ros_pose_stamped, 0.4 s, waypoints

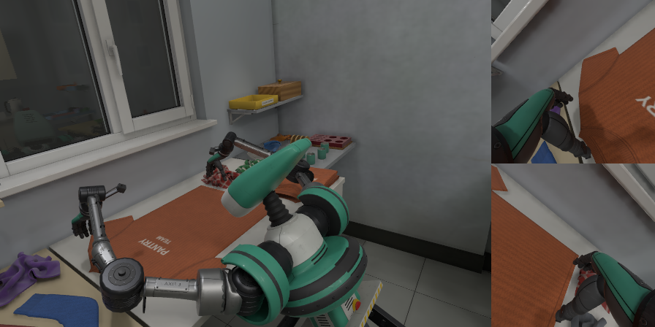R 734 -292 883, -2 0 -100, 100 0 -2, 96, tips 15 -9 124, 21 104 125, 4 105 125, -12 104 122, -28 102 103. L 735 311 890, -1 1 -100, -100 0 1, 96, tips 15 9 124, 21 -104 125, 4 -105 125, -12 -104 122, -28 -102 103. Base. Camera -261 658 1442, 60 -72 -35, -78 -61 -9
right_pose: {position: {x: 0.7339, y: -0.2925, z: 0.8827}, orientation: {x: -0.706, y: -0.708, z: 0.005, w: 0.006}}
right_gripper: {position: 0.0960}
right_thumb: {thumb_x: 0.0151, thumb_y: -0.0086, thumb_z: 0.1240}
right_index: {index_x: 0.0211, index_y: 0.1039, index_z: 0.1248}
right_middle: {middle_x: 0.0040, middle_y: 0.1047, middle_z: 0.1253}
right_ring: {ring_x: -0.0125, ring_y: 0.1039, ring_z: 0.1217}
right_little: {little_x: -0.0281, little_y: 0.1024, little_z: 0.1032}
left_pose: {position: {x: 0.7352, y: 0.3108, z: 0.8904}, orientation: {x: 0.706, y: -0.708, z: -0.007, w: 0.001}}
left_gripper: {position: 0.0960}
left_thumb: {thumb_x: 0.0153, thumb_y: 0.0087, thumb_z: 0.1240}
left_index: {index_x: 0.0210, index_y: -0.1039, index_z: 0.1248}
left_middle: {middle_x: 0.0040, middle_y: -0.1046, middle_z: 0.1253}
left_ring: {ring_x: -0.0124, ring_y: -0.1041, ring_z: 0.1216}
left_little: {little_x: -0.0280, little_y: -0.1024, little_z: 0.1032}
base: {forward: 0.0000, left: 0.0000, turn_left: 0.000}

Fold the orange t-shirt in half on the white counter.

right_pose: {position: {x: 0.7979, y: -0.3112, z: 0.8462}, orientation: {x: -0.707, y: -0.707, z: 0.000, w: 0.000}}
right_gripper: {position: 0.0779}
right_thumb: {thumb_x: 0.0152, thumb_y: -0.0008, thumb_z: 0.1243}
right_index: {index_x: 0.0210, index_y: 0.0899, index_z: 0.1256}
right_middle: {middle_x: 0.0040, middle_y: 0.0897, middle_z: 0.1253}
right_ring: {ring_x: -0.0125, ring_y: 0.0897, ring_z: 0.1217}
right_little: {little_x: -0.0280, little_y: 0.0955, little_z: 0.1068}
left_pose: {position: {x: 0.7988, y: 0.3183, z: 0.8474}, orientation: {x: 0.707, y: -0.707, z: 0.000, w: 0.000}}
left_gripper: {position: 0.0767}
left_thumb: {thumb_x: 0.0152, thumb_y: -0.0008, thumb_z: 0.1244}
left_index: {index_x: 0.0210, index_y: -0.0940, index_z: 0.1255}
left_middle: {middle_x: 0.0040, middle_y: -0.0951, middle_z: 0.1252}
left_ring: {ring_x: -0.0124, ring_y: -0.0935, ring_z: 0.1216}
left_little: {little_x: -0.0280, little_y: -0.0953, little_z: 0.1062}
base: {forward: 0.0001, left: 0.0003, turn_left: 0.000}
